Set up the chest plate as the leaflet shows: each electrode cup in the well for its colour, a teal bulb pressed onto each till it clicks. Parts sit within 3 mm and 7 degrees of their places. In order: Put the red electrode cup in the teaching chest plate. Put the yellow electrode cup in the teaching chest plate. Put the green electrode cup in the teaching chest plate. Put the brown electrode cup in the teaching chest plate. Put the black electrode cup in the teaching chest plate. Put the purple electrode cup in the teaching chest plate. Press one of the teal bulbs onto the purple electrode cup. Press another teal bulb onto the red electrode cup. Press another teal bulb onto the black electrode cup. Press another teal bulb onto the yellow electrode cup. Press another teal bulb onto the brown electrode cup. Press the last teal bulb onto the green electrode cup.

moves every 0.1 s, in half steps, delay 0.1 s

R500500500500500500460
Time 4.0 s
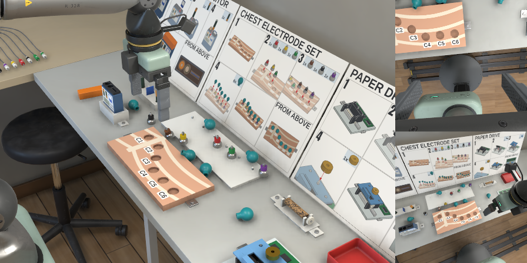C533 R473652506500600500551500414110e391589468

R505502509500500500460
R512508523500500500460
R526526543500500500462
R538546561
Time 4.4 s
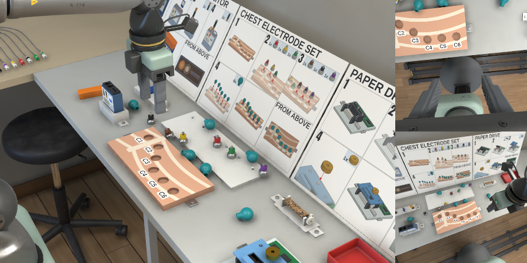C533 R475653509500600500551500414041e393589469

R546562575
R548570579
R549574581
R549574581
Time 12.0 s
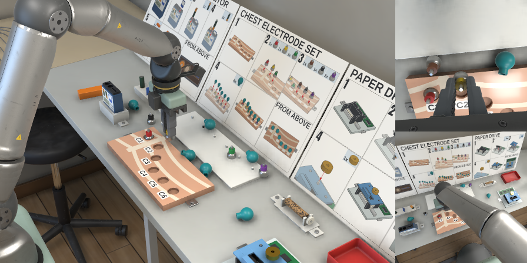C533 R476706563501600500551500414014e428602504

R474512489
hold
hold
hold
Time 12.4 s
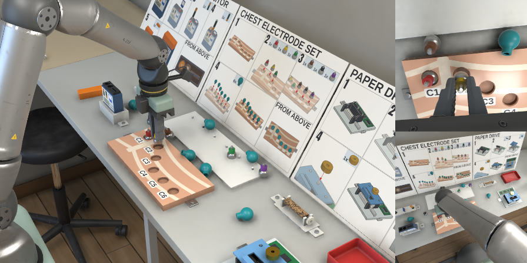C533 R471707561500600500551500414014e424599501

hold
R499512498
R499522498499500503500
R499524498
R500520500
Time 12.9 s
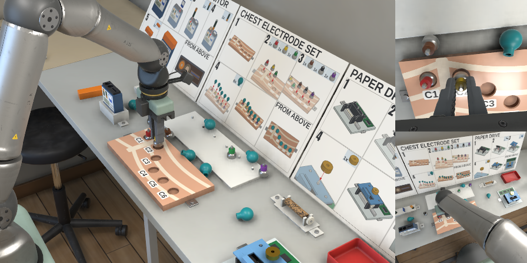C533 R470710561499600500551500414014e425600502

R500512500
hold
hold
R500500500500500500518
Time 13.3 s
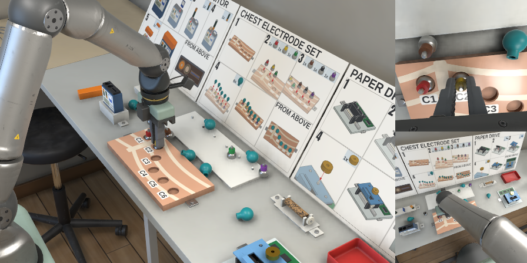C533 R470712561499600500551500414014e426601503

hold
hold
hold
R500492500
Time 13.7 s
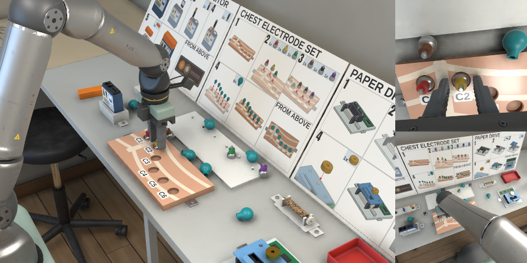C533 R470712561499600500551500414032e426601503

R500478500
R519464497
R547454490
R576460486
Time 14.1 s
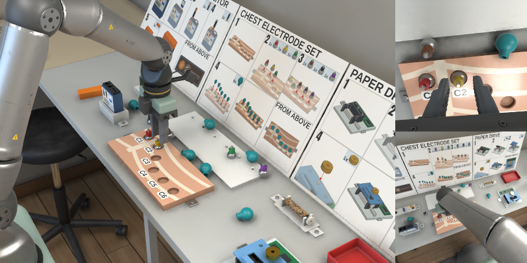C533 R474706560499600500551500414032e425600501

R595478482
R605494479
R607500478501500497500
R605504479
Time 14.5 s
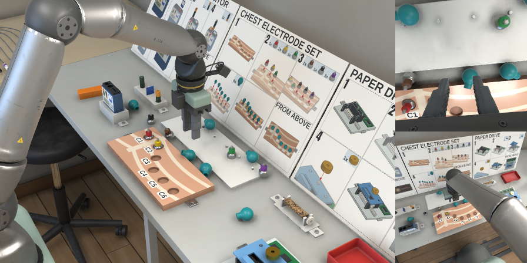C533 R495702556499600500551500414032e433603501

R599508480
R583510484
R552512490
R525510496
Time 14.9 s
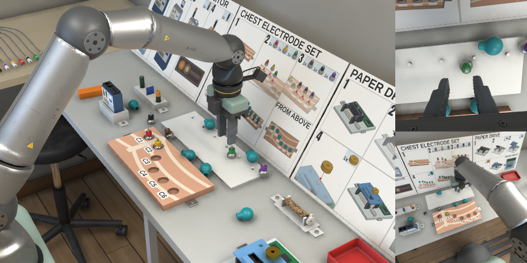C533 R515704552500600500551500414032e445611503

R509506500
hold
hold
hold
R500516500
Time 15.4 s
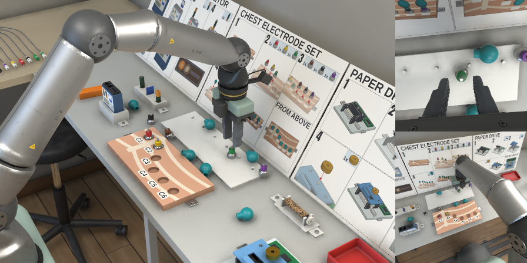C533 R517705551500600500551500414032e448613504

R499532498
R499534498
R499526498
R500516500
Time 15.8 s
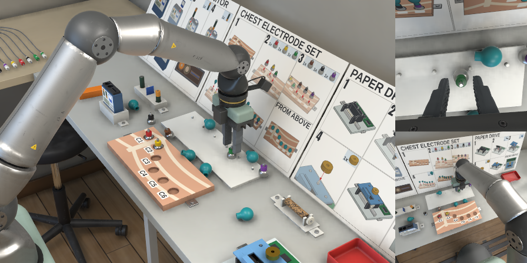C533 R517710551500600500551500414032e449614504

hold
hold
R500500500500500500468
hold
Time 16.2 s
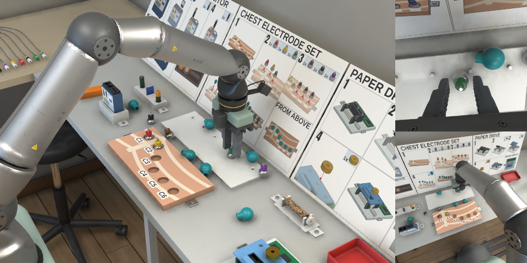C533 R517712551500600500551500414032e449615505

hold
hold
R500496500
R497484499
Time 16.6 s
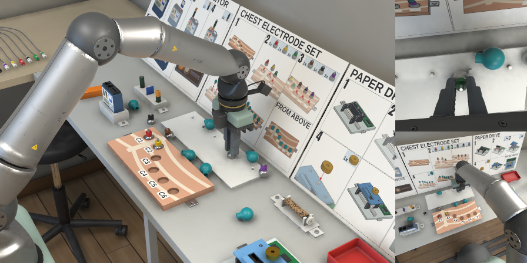C533 R517712551500600500551500414015e449615505

R488472500
R459462500
R427460496
R406468494
